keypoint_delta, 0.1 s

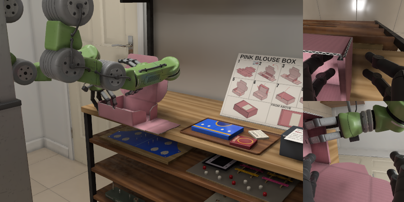R -114 309 1473, -73 25 64, -18 -97 18, 126, tips 19 -75 146, 18 74 146, -18 73 146, -18 -77 145. L -222 457 1499, 20 98 5, -73 12 67, 56, tips 18 28 146, 18 -44 147, -18 -43 147, -18 26 146. Base. Camera 1266, 0 28 96, 100 1 0

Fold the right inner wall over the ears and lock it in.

R530492464516522479498533509t500500500i500500500m500500500r500503501 L510497495468501527520499482t500518500i500481500m500482500r500520500 B500500500
